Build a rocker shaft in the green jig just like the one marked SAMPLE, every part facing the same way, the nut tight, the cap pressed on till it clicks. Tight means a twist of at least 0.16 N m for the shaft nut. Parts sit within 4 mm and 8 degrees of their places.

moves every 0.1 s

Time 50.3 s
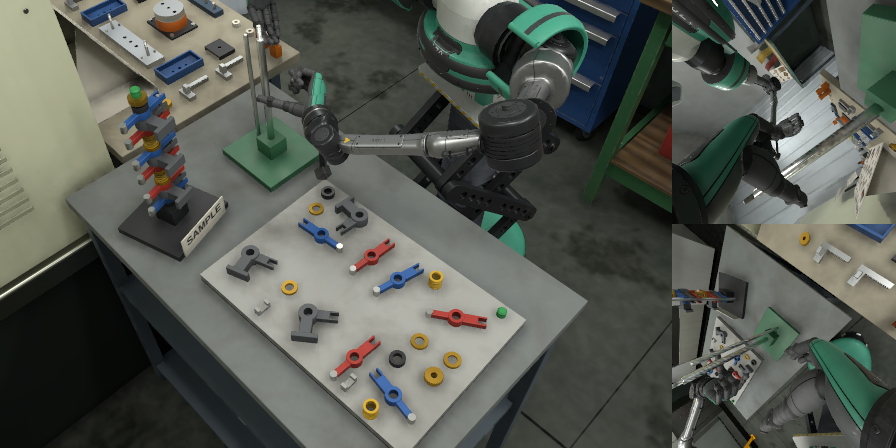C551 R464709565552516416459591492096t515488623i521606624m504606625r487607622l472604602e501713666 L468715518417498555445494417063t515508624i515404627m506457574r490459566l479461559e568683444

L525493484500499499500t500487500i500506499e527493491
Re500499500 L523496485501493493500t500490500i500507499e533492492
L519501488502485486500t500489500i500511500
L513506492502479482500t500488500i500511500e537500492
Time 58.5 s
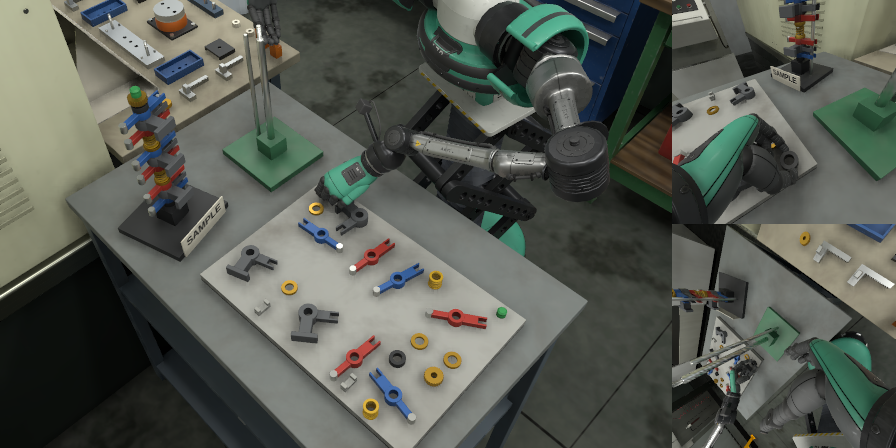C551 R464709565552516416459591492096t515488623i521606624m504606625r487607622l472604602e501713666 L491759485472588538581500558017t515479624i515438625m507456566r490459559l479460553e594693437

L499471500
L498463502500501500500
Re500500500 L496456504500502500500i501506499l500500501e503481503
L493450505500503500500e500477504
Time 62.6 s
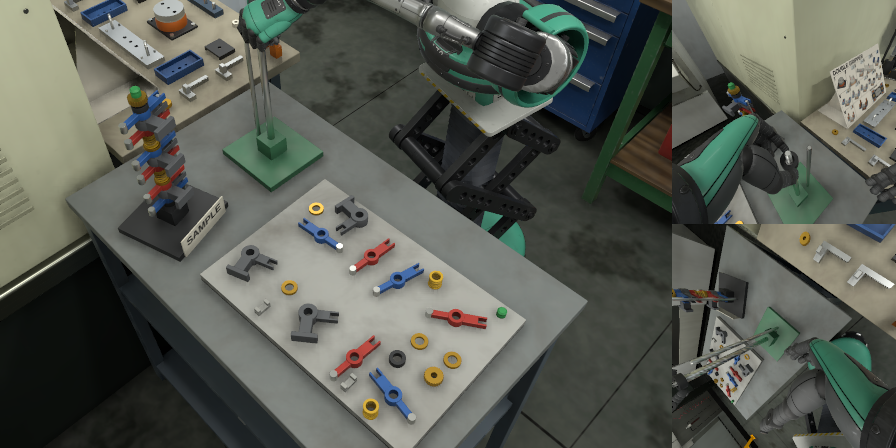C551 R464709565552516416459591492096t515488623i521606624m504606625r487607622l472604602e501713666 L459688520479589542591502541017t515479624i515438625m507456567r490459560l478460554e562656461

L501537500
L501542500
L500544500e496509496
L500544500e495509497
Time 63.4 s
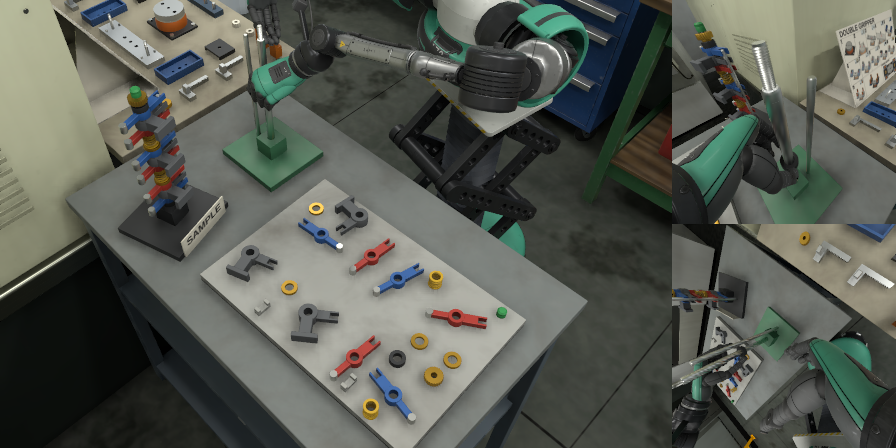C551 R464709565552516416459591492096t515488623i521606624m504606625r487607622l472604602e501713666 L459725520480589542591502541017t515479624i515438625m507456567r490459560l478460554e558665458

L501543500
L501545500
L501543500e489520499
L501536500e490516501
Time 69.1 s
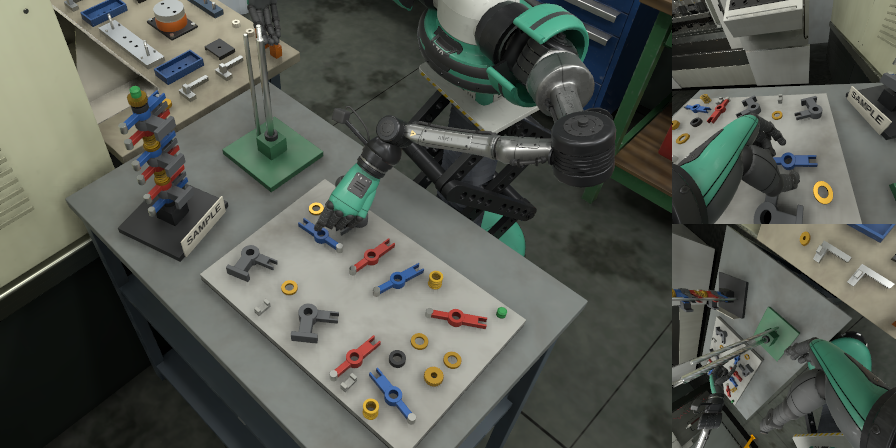C551 R464709565552516416459591492096t515488623i521606624m504606625r487607622l472604602e501712666 L489750459456588517536500593030t515484624i515423625m507456574r490460566l479461559e594685438

L497520492e499512498
L498519495e498513498
L500517498e497510499
L500515499e498506499
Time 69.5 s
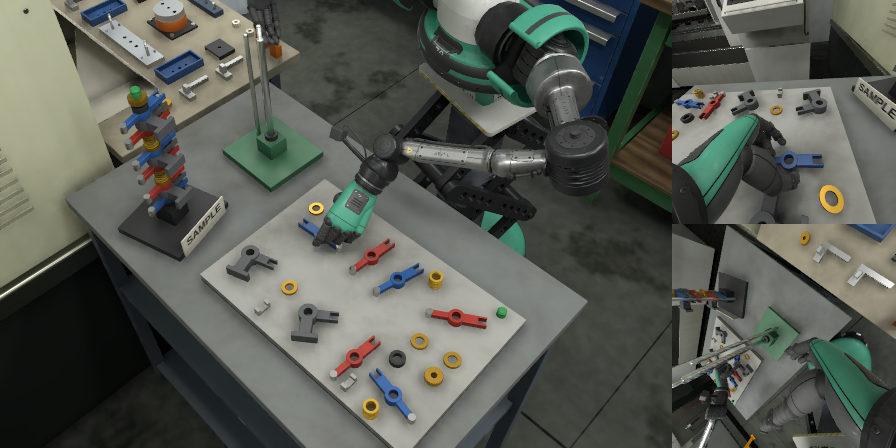C551 R464709565552516416459591492096t515488623i521606624m504606625r487607622l472604602e501713666 L488758456457588517536499593030t515484624i515423625m507456574r490460566l479461559e593690438

L500508500
L500503500
hold
hold
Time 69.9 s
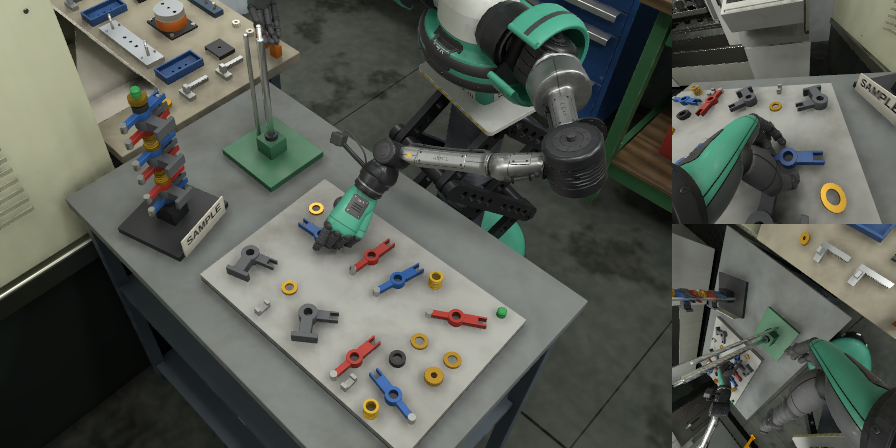C551 R464709565552516416459591492096t515488623i521606624m504606625r487607622l472604602e501712666 L488760456456588517536500593030t515484624i515423625m507456574r490460566l479461559e592691438

hold
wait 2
Lt500495500i500504500
hold
Li500504500
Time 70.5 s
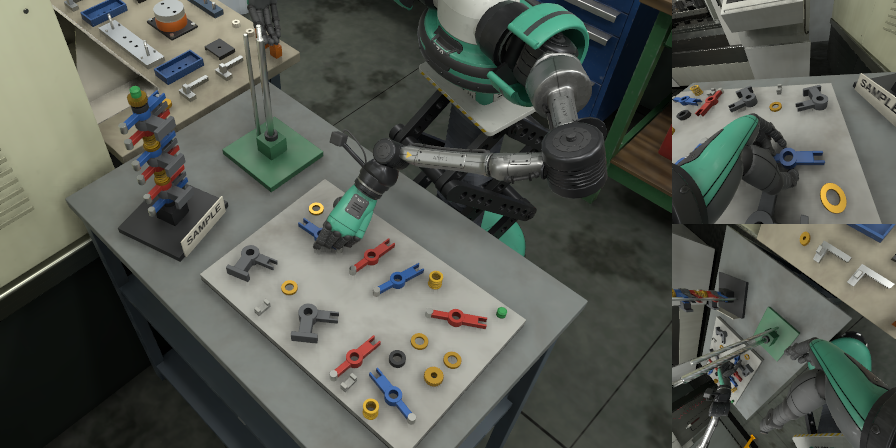C551 R464709565552516416459591492096t515488623i521606624m504606625r487607622l472604602e501712666 L488760456456588517536500593025t515481624i515426625m507456574r490460566l479461559e592691438

Lt500496500i500504500
Li500504500
Lt500496500i500504500
Lt500496500i500504500
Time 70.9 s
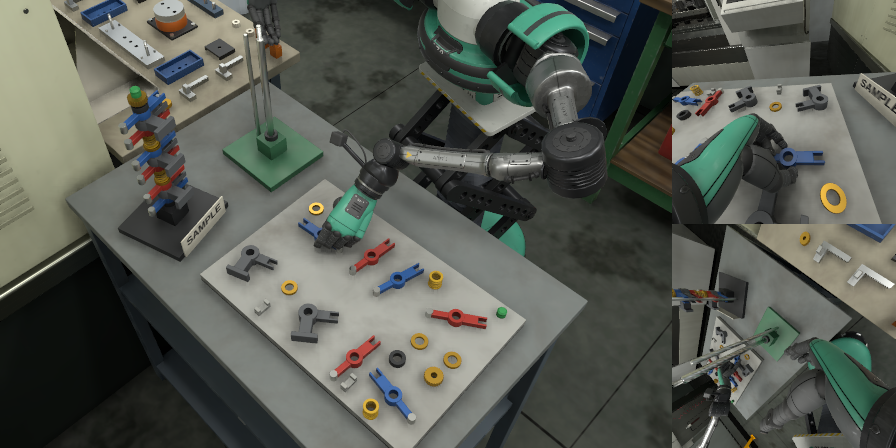C551 R464709565552516416459591492096t515488623i521606624m504606625r487607622l472604602e501712666 L488760456456588517536500593018t515476624i515431625m507456574r490460566l479461559e592691438

Lt500496500i500504500
Lt500501500i500504500
Lt499500500i500499500
Lt500495499i500504499r500500499
Lt500489498i501509498m500500497r500500497l500500498
Lt501486497i502512497l501500497
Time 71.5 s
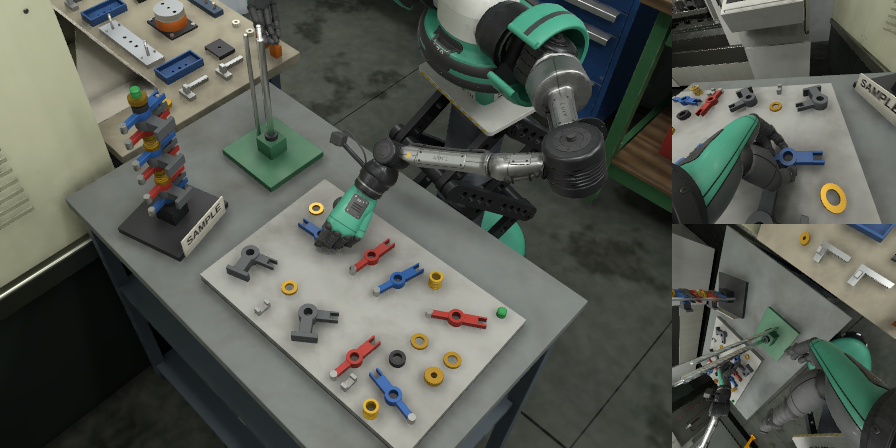C551 R464709565552516416459591492096t515488623i521606624m504606625r487607622l472604602e501712666 L488760456456588517536500593015t515475624i515433625m507456574r490460566l479461559e592691438

Lm500500497r500500497
Li501512497m500500497r500500497l501499497
Li501512497m500500497
Lm500500497r500500497l500500498
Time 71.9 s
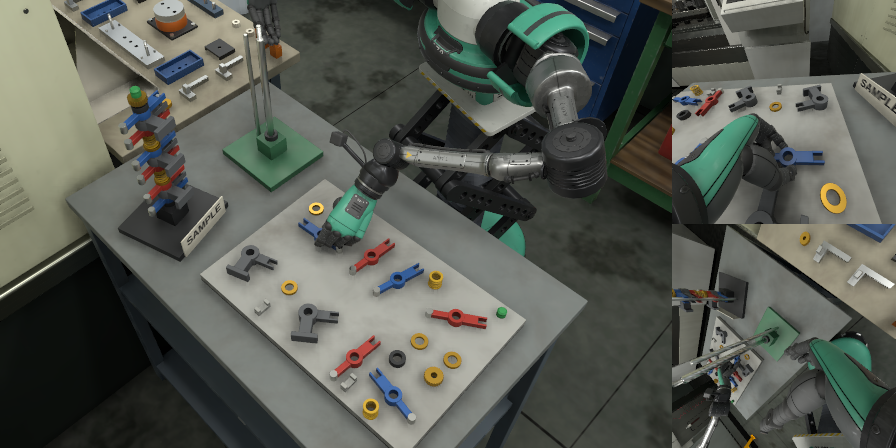C551 R464709565552516416459591492096t515488623i521606624m504606625r487607622l472604602e501712666 L488760456456588517536500593014t515473624i515434625m507456569r490460561l479460555e592691438

Lm500500497r500499497l500500498
hold
Lm500500497r500499497l500499498
hold
hold
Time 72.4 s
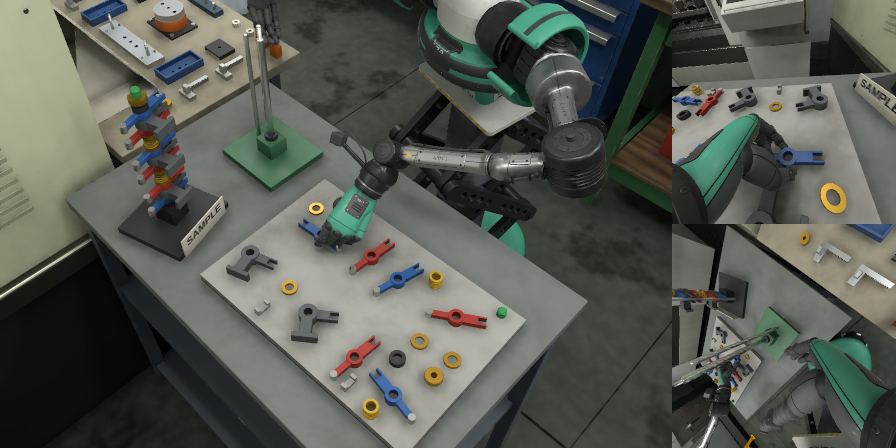C551 R464709565552516416459591492096t515488623i521606624m504606625r487607622l472604602e501712666 L488760456456588517536500593014t515473624i515434625m507456564r490459557l478459552e592691438

Lm500499498r500499499l500499499
hold
L500493500
L500481500r500499499
L499468503
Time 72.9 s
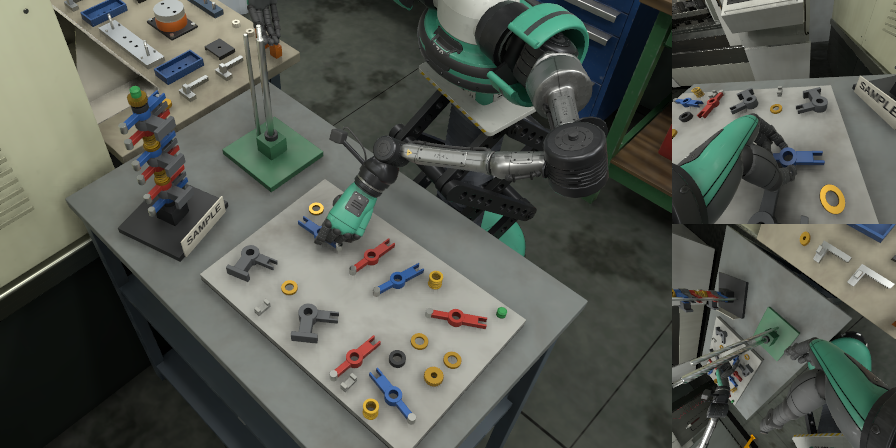C551 R464709565552516416459591492096t515488623i521606624m504606625r487607622l472604602e501712666 L488757456456588517536500593014t515473624i515434625m507455563r490458556l478459551e593690438

L498459508500501500500e504486501
L497454515e500482503
L495450522500502500500e495480504
L493448526e491477505
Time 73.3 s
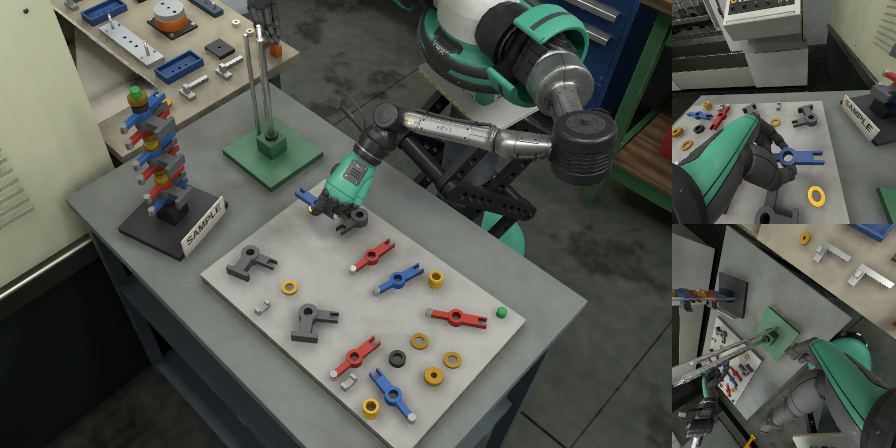C551 R464709565552516416459591492096t515488623i521606624m504606625r487607622l472604602e501713666 L487738462456588518537500593014t515473624i515434625m507455563r490458556l478459551e593683439

L493447527500502500500e488476507
L493447526e487476508
L493448526500502500500e487476509
L493448526500502500500e486475511
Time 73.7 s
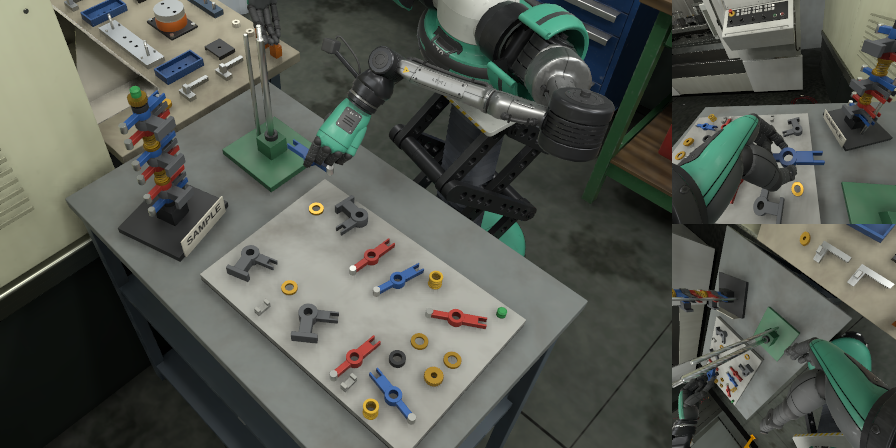C551 R464709565552516416459591492096t515488623i521606624m504606625r487607622l472604602e501712666 L484717473457588519540500592014t515473624i515434625m507455563r490458556l478459551e588673442

L494448526500502500500e486475513
L494447527e486474515
L493447527500502500500e485475516
L492449528e483476518
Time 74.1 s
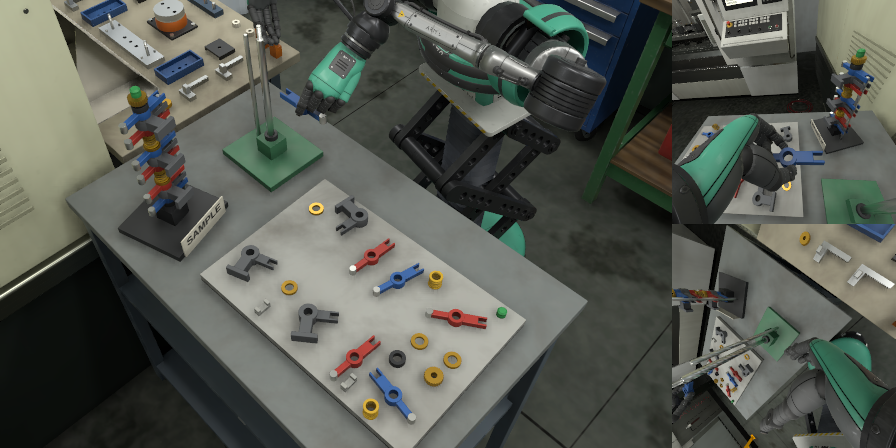C551 R464709565552516416459591492096t515488623i521606624m504606625r487607622l472604602e501713666 L482695484457588520542500591014t515473624i515434625m507455563r490458556l478459551e582663448

L490451529500502500500e482476520
L485458531e478477524
L479466534e473479527
L474479537500501500500e468484529
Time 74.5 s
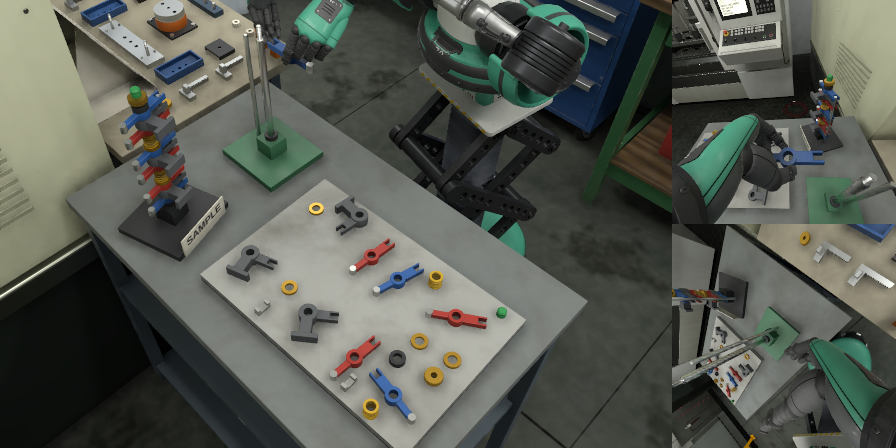C551 R464709565552516416459591492096t515488623i521606624m504606625r487607622l472604602e501713666 L476677497458589520543500590014t515473624i515434625m507455563r490458556l478459551e573653458

L470490537e467488530
L470499533e469493529
L474502528
L483502518
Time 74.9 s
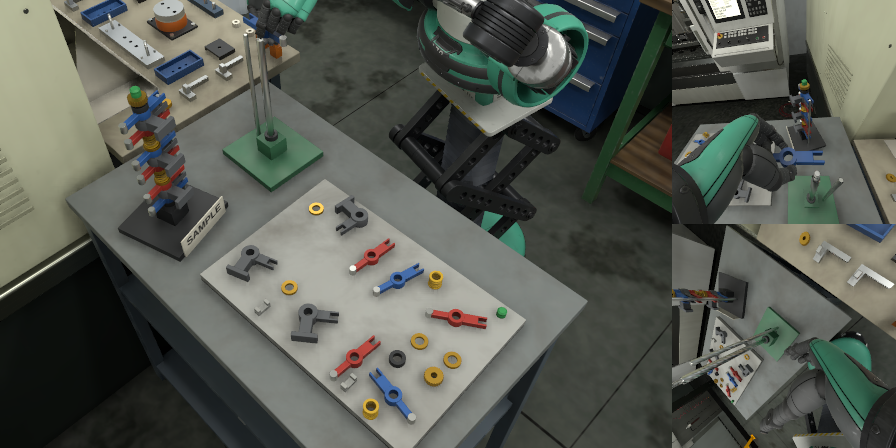C551 R464709565552516416459591492096t515488623i521606624m504606625r487607622l472604602e501713666 L464676511459589520544500590014t515473624i515434625m507455563r490458556l478459551e560649470

L493501508
hold
hold
hold
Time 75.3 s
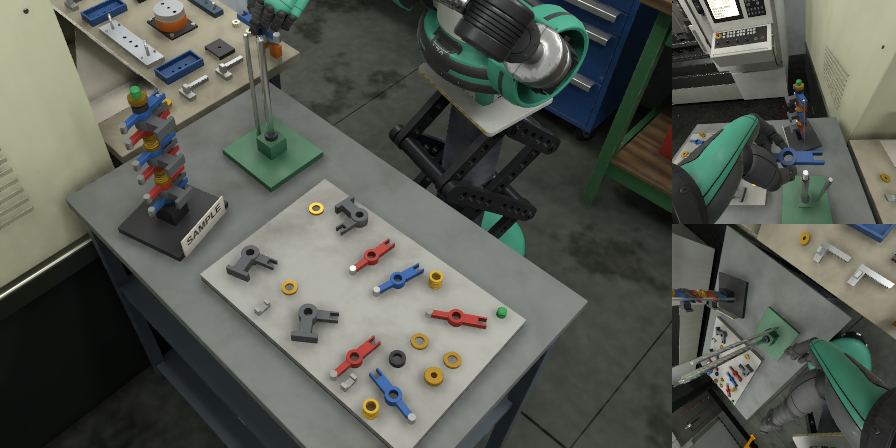C551 R464709565552516416459591492096t515488623i521606624m504606625r487607622l472604602e501713666 L462676513458588521544500590014t515473624i515434625m507455563r490458556l478459551e558649472

hold
hold
hold
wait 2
L498499508500500501500
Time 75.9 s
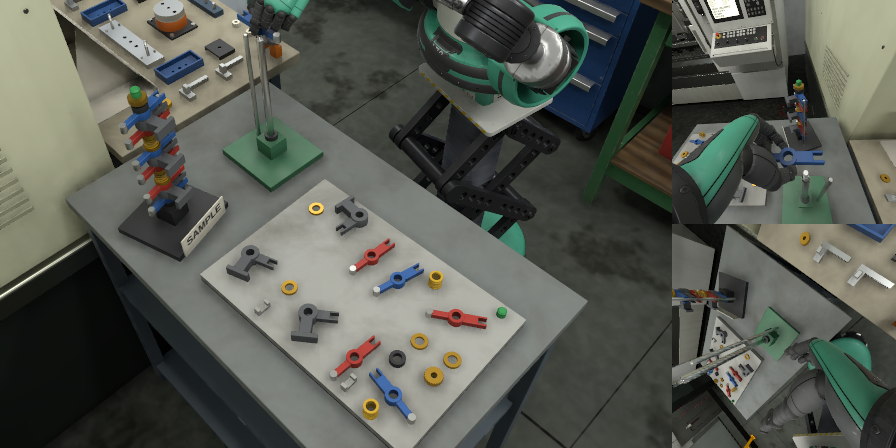C551 R464709565552516416459591492096t515488623i521606624m504606625r487607622l472604602e501713666 L462676513458588521544500590014t515473624i515434625m507455563r490458556l478459551e558650472

L497500516
L496500520500500501500t501489497i501510497r499499500
L497501518500500501500
L498504511t501490498
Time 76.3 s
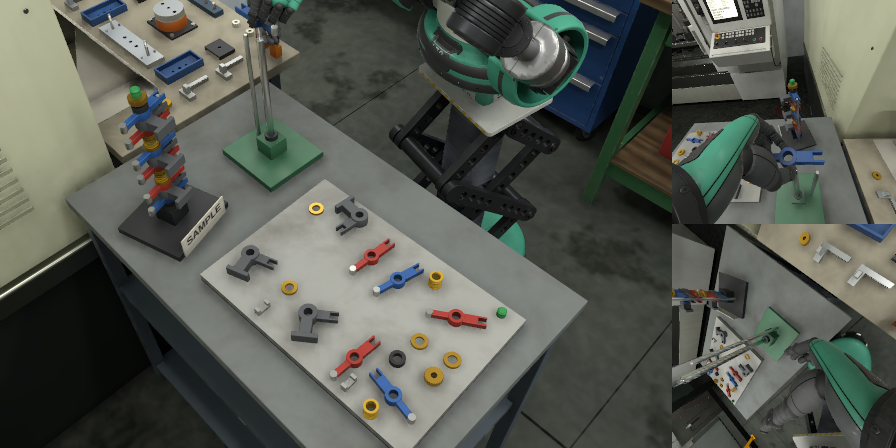C551 R464709565552516416459591492096t515488623i521606624m504606625r487607622l472604602e501713666 L460676520457588521544501590014t515473624i515434625m507455563r490457556l478459551e555649476

L500509503i502510498
L500513500e500501499
L500515500
L501516500
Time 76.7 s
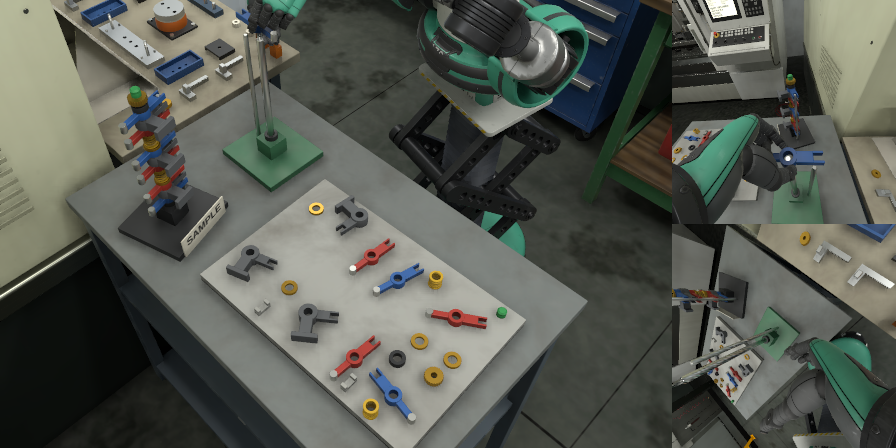C551 R464709565552516416459591492096t515488623i521606624m504606625r487607622l472604602e501713666 L460681521457588521544501590014t515473624i515434625m507455563r489457556l478459551e554650476

L501517500
L501515499
L501513499
L501508499
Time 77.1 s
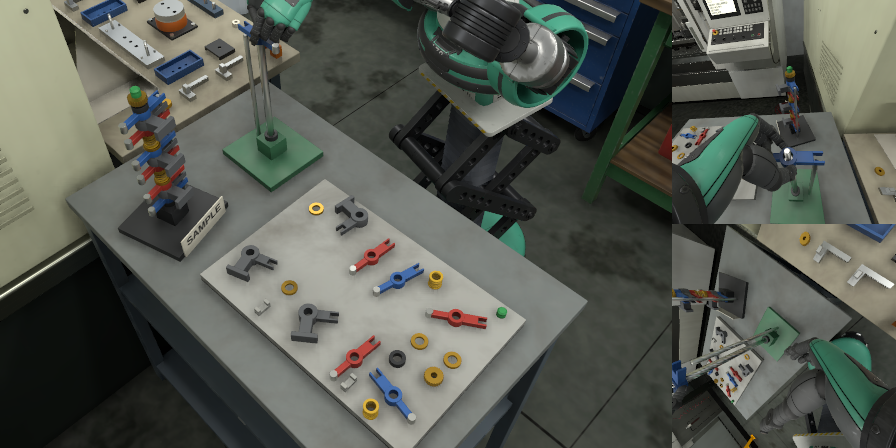C551 R464709565552516416459591492096t515488623i521606624m504606625r487607622l472604602e501713666 L460688521457588521544501590014t515473624i516434625m507455563r489457556l478459551e553652474

hold
hold
hold
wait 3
L500504500500499500500
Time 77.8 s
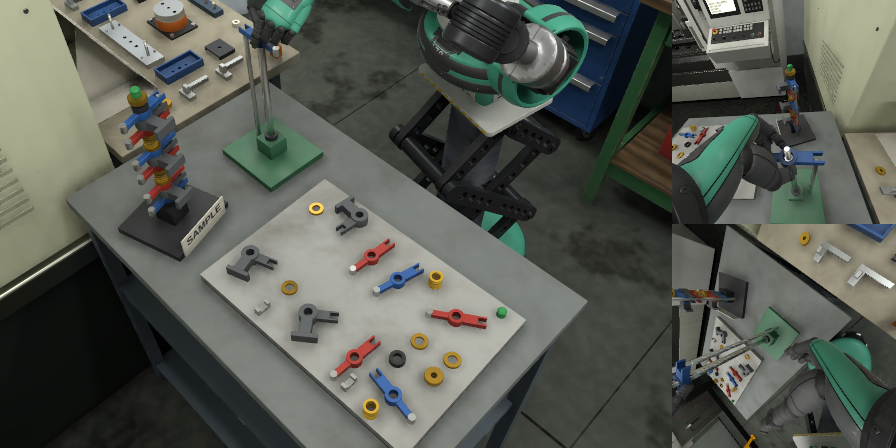C551 R464709565552516416459591492096t515488623i521606624m504606625r487607622l472604602e501713666 L460688521457588521544501590014t515474624i516434625m507455563r489457556l478459551e553652474

L500510500500498500500
L501523500500498500500e497503500
L501534500e495506498
L500542501e493510496
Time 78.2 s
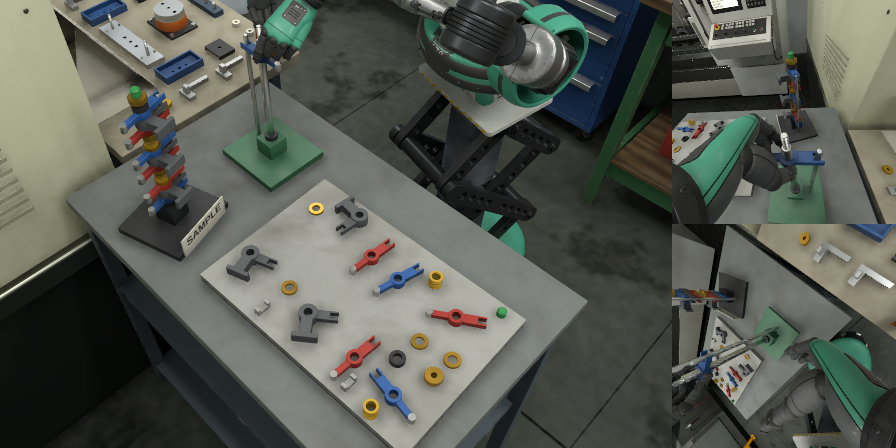C551 R464709565552516416459591492096t515488623i521606624m504606625r487607622l472604602e501713666 L460697521456588520542501591014t515474624i516434625m507455563r489457556l478459551e552653473

L500545501e491513496
L500547500e490514497
L500547500e489515498
L501547501500501500500e489515499
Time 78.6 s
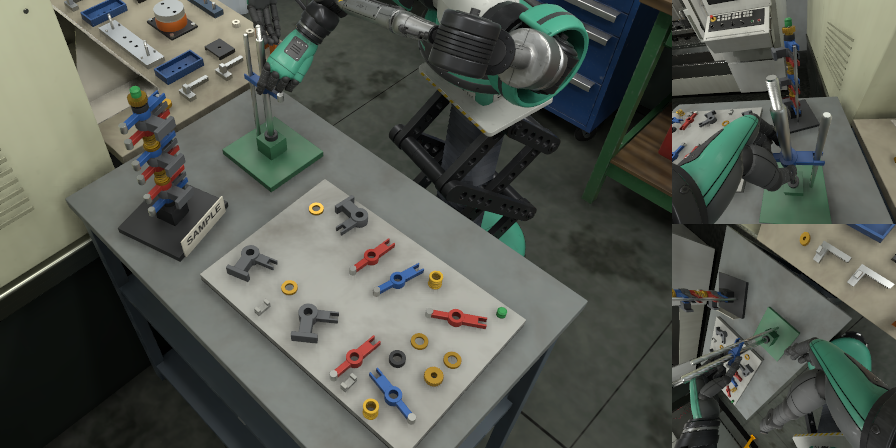C551 R464709565552516416459591492096t515488623i521606624m504606625r487607622l472604602e501713666 L460719521456588520542501591014t515474624i516434625m507455563r489457556l478459551e548659472

L501547501e488517500
L500547500e486525497
L500546500e484538492
L501540500e487541489
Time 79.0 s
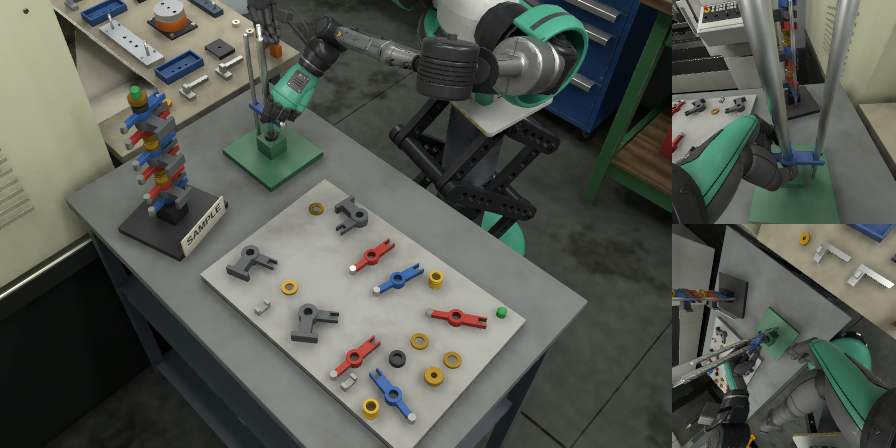C551 R464709565552516416459591492096t515488623i521606624m504606625r487607622l472604602e501713666 L460739521457588520543500590014t515473624i516434625m507455563r489457556l478459551e542670470

L501531500e491534493
L501522500e494525496
L500514501e497516497
L500507501e498509499
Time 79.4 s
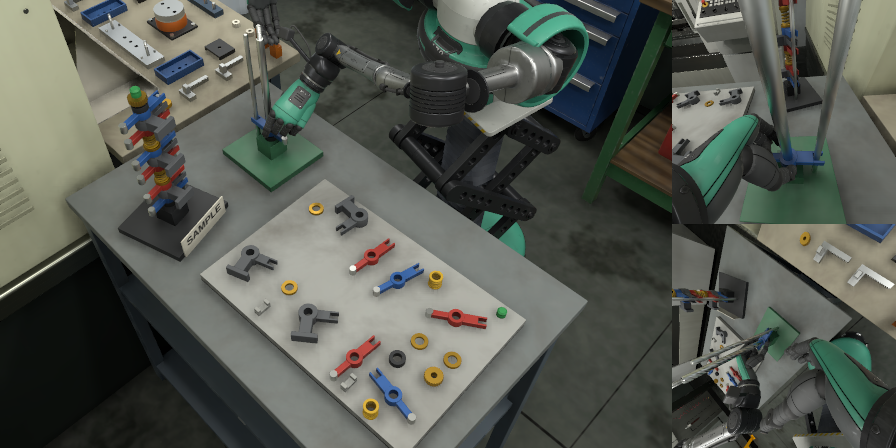C551 R464709565552516416459591492096t515488623i521606624m504606625r487607622l472604602e501712666 L460747521456588520543500590014t515473624i516434625m507455563r489457556l478459551e539681468

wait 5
L500500500
hold
hold
Lt501495499i501505499
Lt499500500i500501500
Lt500501500i500499500
Lt500502500i500498500
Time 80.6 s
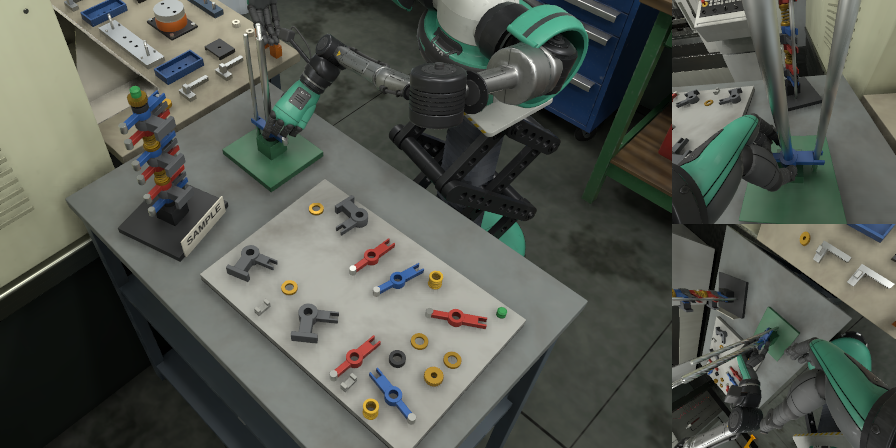C551 R464709565552516416459591492096t515488623i521606624m504606625r487607622l472604602e501713666 L460748521456588520543501590016t515475625i515432626m507455563r489457556l478459551e539682468

Lt500502500i500498500
Lt500503500i500497500
Lt500507500i500493500m500501504r500502503l500501501
Lm500501506r501503504l501502505
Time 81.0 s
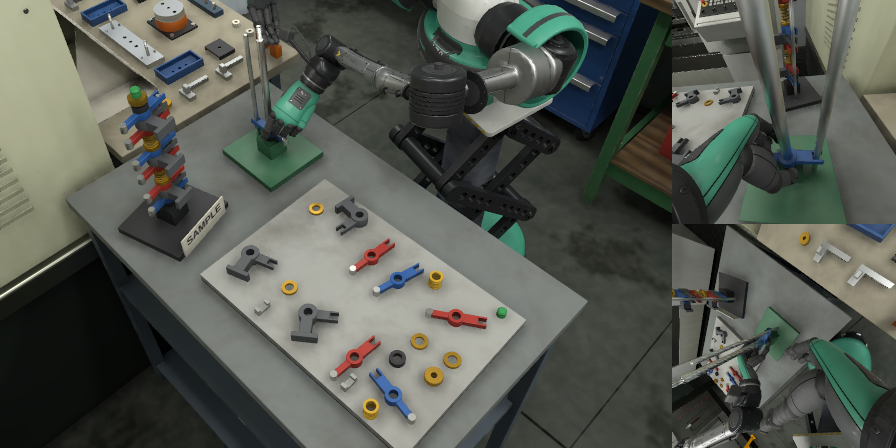C551 R464709565552516416459591492096t515488623i521606624m504606625r487607622l472604602e501713666 L460748521456588520543501590024t515480625i515427626m507456565r490458558l478459552e539682468

Lm499500506r500502507l500501504
Lm499500506r500501505
Lm500500505r500500504l500500502
Lm500501504
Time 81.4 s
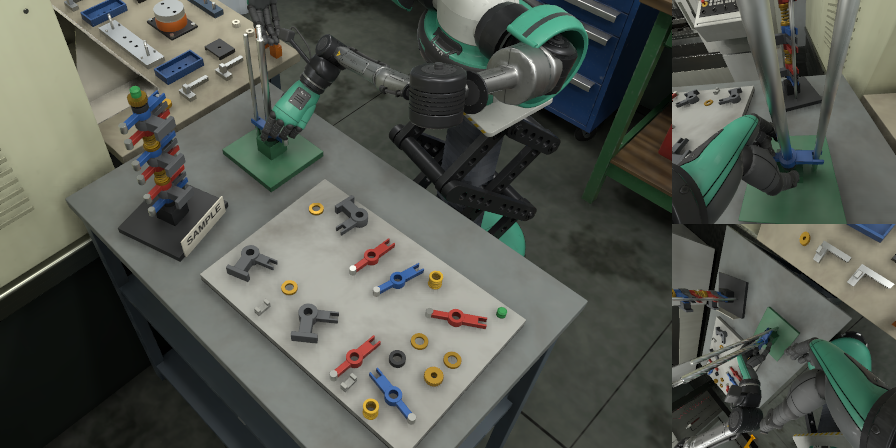C551 R464709565552516416459591492096t515488623i521606624m504606625r487607622l472604602e501713666 L460748521456588520543501590027t515483624i515424626m506456573r490460564l478460557e539682468

Lr500500502
Lm500500501r500500502l501500502
Lm500500501
hold
L503495499l500500501
L507486497
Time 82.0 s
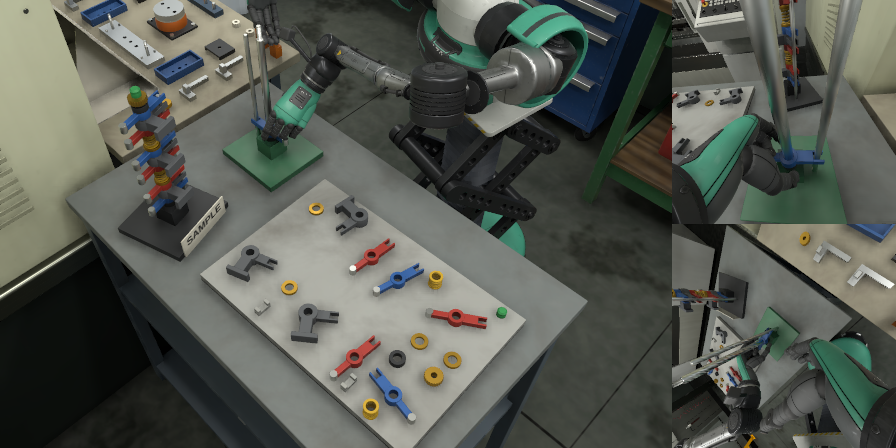C551 R464709565552516416459591492096t515488623i521606624m504606625r487607622l472604602e501713666 L461746521456588520543501590027t515483624i515424626m506457574r490460566l479460559e539682468

L515480493l500501501
L524480489
L532484484499501499500e524487478
L537490478498501498500e529489476
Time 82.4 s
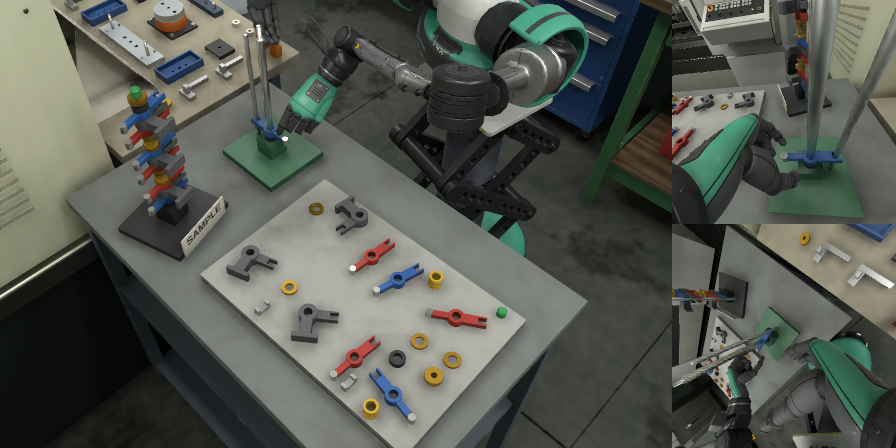C551 R464709565552516416459591492096t515488623i521606624m504606625r487607622l472604602e501713666 L471739515457588520543501590027t515483624i516424626m506457574r490460566l478461560e546677461

L537496473497503495500e533490475
L534504467495505491500e535496474
L530507462493507488500e536497477
L529509460492508487500e537498479
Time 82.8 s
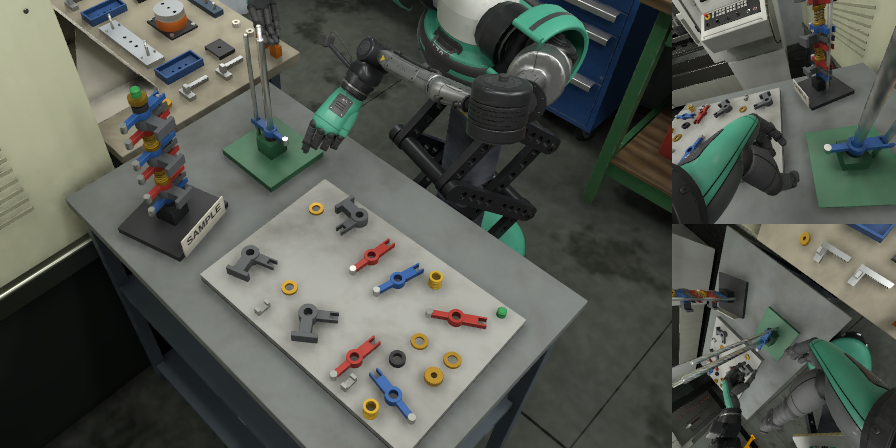C551 R464709565552516416459591492096t515488623i521606624m504606625r487607622l472604602e501713666 L486741501470594515550502586027t515483624i516424626m506457574r490460566l478461560e561675451

L529510461492508487500e537500481
L528509461492508487500
L528511461492508487500
L528510461492507488500
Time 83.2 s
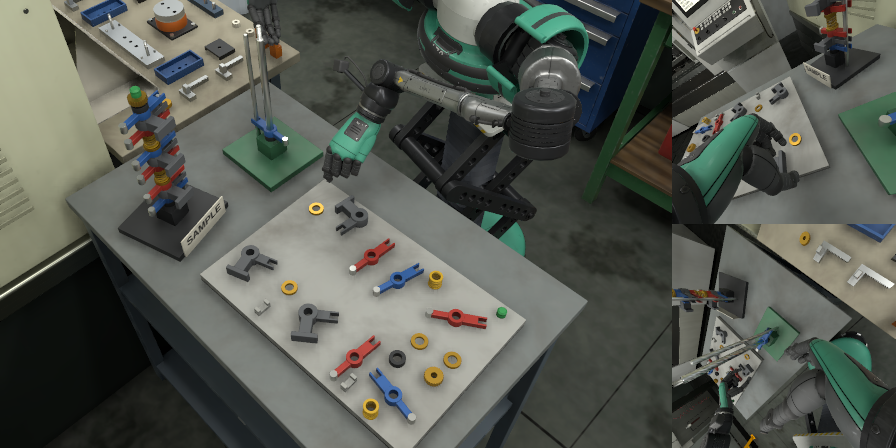C551 R464709565552516416459591492096t515488623i521606624m504606625r487607622l472604602e501713666 L498745484488599507561502580027t515483624i516424626m506457574r490460566l478461560e577676443

L525509466493506489500e531503491
L519507474494505491500
L512504484496504494500
L505502493
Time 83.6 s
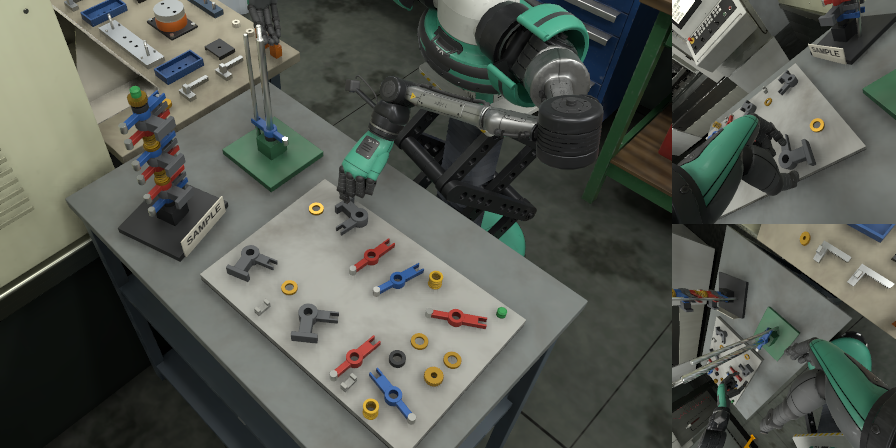C551 R464709565552516416459591492096t515488623i521606624m504606625r487607622l472604602e501712666 L506748475499600501566500575027t515483624i516424626m506457574r490460566l478461560e587678441

L501500498
hold
hold
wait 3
L497508496t500498500i500502500
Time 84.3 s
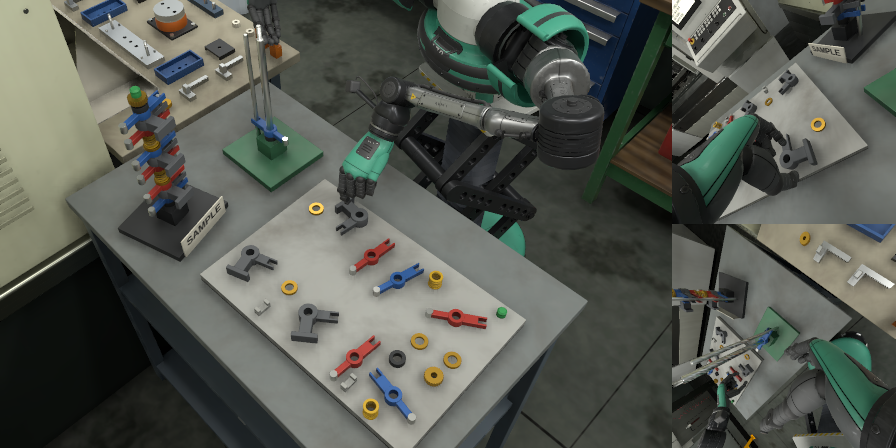C551 R464709565552516416459591492096t515488623i521606624m504606625r487607622l472604602e501713666 L506748474500600500566500575027t515483624i516424626m506457574r490460566l478461560e587678441

L494516493t500491499i500509499m500500499r500500499l501500499
L494520494t500497500i500503500m500499500r500500499l501500500
L496519496t500491499i500508499m500500498r500500498l500499499
L499518498t500503500i499497500m500500501r500500501l500500501
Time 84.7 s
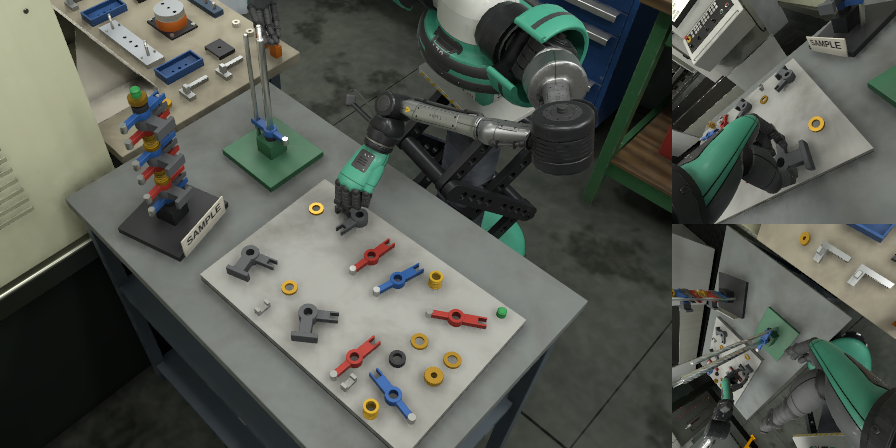C551 R464709565552516416459591492096t515488623i521606624m504606625r487607622l472604602e501713666 L504755472500600500566500575019t515477624i516430625m506456574r490460565l479461559e585681440

L500515499t500503500m500500501r500500501
L501509500l500500501
hold
hold
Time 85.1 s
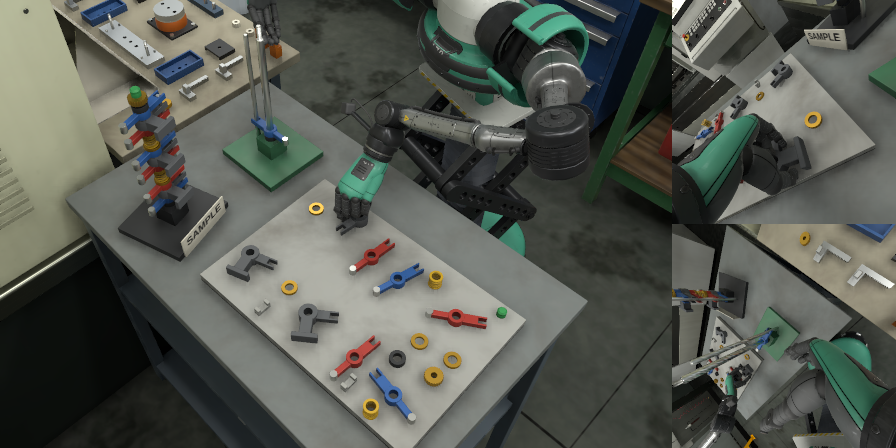C551 R464709565552516416459591492096t515488623i521606624m504606625r487607622l472604602e501712666 L504759472500600500566500575023t515479624i515427625m506456574r490460566l479461560e584683440

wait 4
Lt500495500i500505500
hold
Li500505500
Lt500496500i500505500
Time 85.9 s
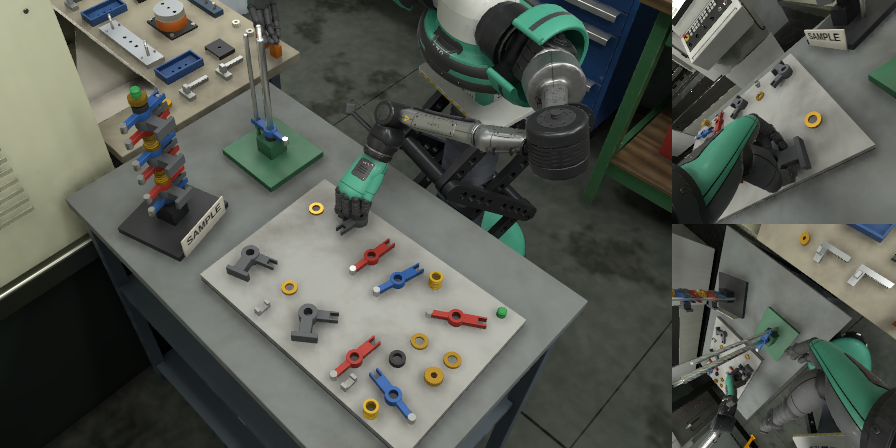C551 R464709565552516416459591492096t515488623i521606624m504606625r487607622l472604602e501712666 L504759472500600500566500575016t515475624i515431625m506456574r490460566l479461560e584683440

Li500505500
Lt500497500i500505500
Lt500496500i500505500
Li501505500
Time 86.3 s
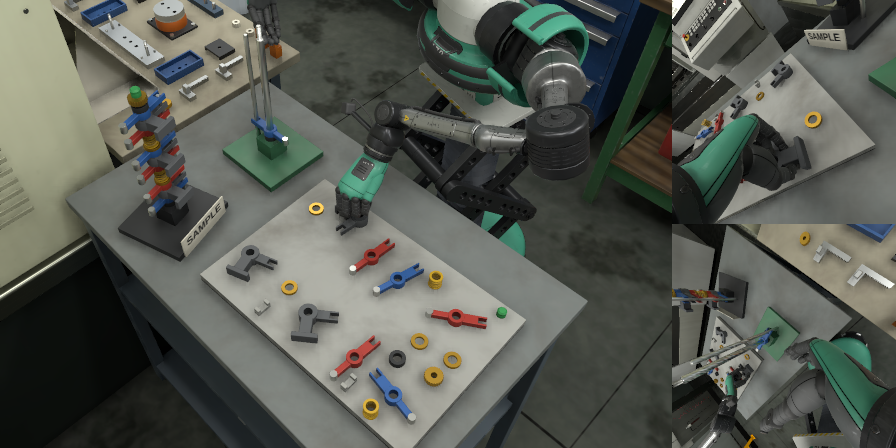C551 R464709565552516416459591492096t515488623i521606624m504606625r487607622l472604602e501713666 L504759472500600500566500575011t515472624i515436626m506456574r490460566l479461560e584683440

Lt500501500i500502500
Lt501493498i502509497m500500499r500500499l500500499
Lt502484495i503517494m500500497r500500497l501500497
Lt502479493i503521492
Li503520492m500500497r500500497l501499497
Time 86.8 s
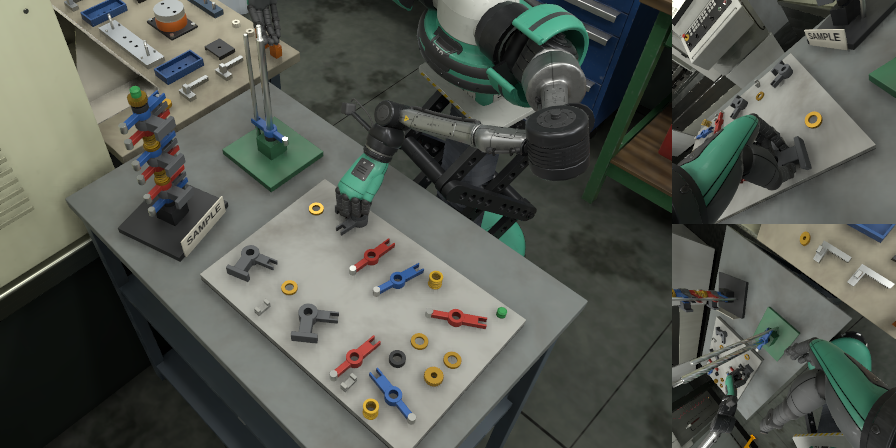C551 R464709565552516416459591492096t515488623i521606624m504606625r487607622l472604602e501713666 L504759472500600500566500575008t515470624i515438625m506456572r490460564l479461557e584683440

Lt502480493i503521492m500500497r500500497l501500497
Lm500500497r500500497l500500498
Lm500500497r500500497l500500498
hold
Lm500500497r500499497l500499498
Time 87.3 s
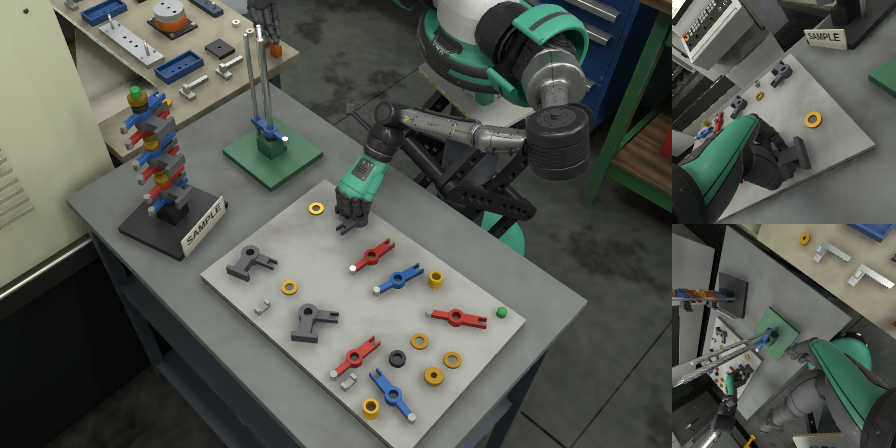C551 R464709565552516416459591492096t515488623i521606624m504606625r487607622l472604602e501712666 L504759472500600500566500575008t515470624i515438625m507456568r490460560l479460554e584683440

hold
Lm500500497r500499498l500499498
hold
Lm500500497r500499499
L500493501e501494501
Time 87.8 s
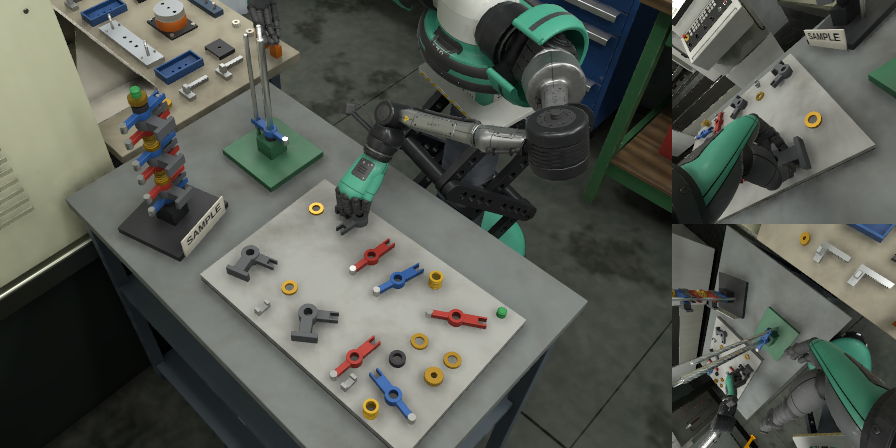C551 R464709565552516416459591492096t515488623i521606624m504606625r487607622l472604602e501712666 L504759472500600500566500575008t515470624i515438625m507456564r490459557l478459552e584683440

L500482500e504489502
L491477498500503500500m500499499r499499499l500499499
L477478493500508500500
L464486490500513500500
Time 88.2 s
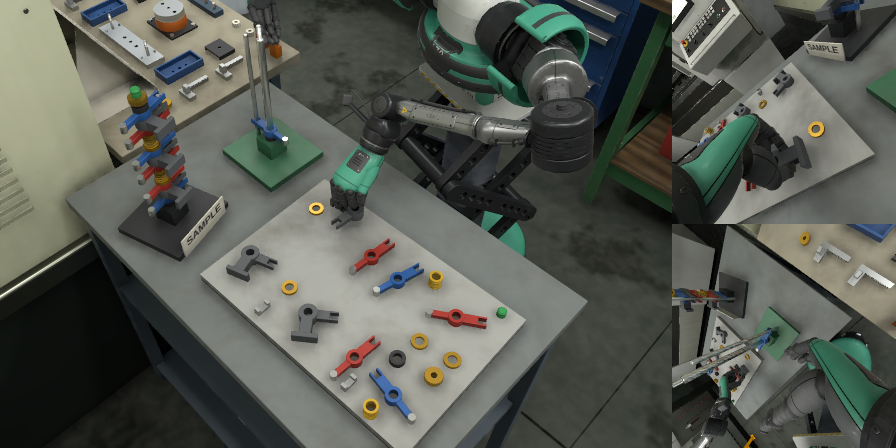C551 R464709565552516416459591492096t515488623i521606624m504606625r487607622l472604602e501712666 L501753471500600500568500573008t515470624i515438625m507455562r490458556l478458551e584679441

L456493487500515500500
L453498486500516501500e480500505
L453499486500517501500e478500506
L456500487500516501500e477504506
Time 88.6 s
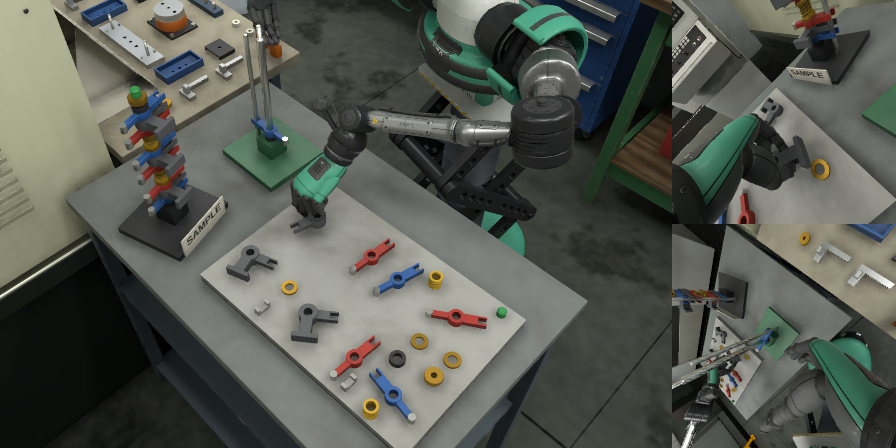C551 R464709565552516416459591492096t515488623i521606624m504606625r487607622l472604602e501713666 L481751465501600501584499554008t515470624i515438625m507455562r490458556l478458551e576679442

L459503488500515501500e477505506
L470510491500511501500e482508505
L485516496e488508503
L496517499
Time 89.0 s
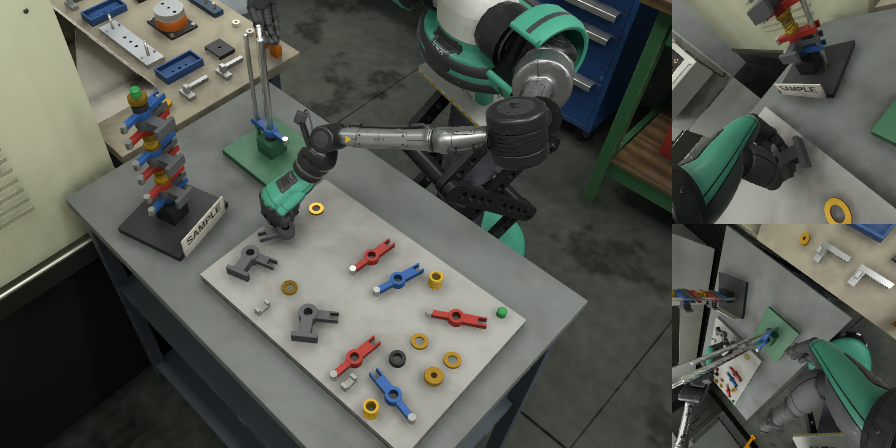C551 R464709565552516416459591492096t515488623i521606624m504606625r487607622l472604602e501712666 L468755461501600501591499541008t515469624i515438625m507455562r490458556l478458551e568682445

L501514500
L501507500
hold
hold
